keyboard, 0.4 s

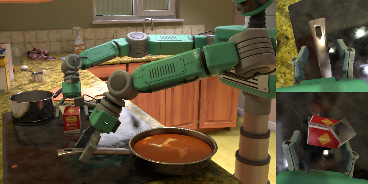R -254 403 1140, 8 80 -60, -99 0 -14, 94. L -157 386 795, -54 82 -18, -32 0 95, 70. Base. Camera 455, 0 26 96, 100 1 0

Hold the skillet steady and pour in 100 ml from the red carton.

R> d1 f10 s7 L> a3 f7 s1
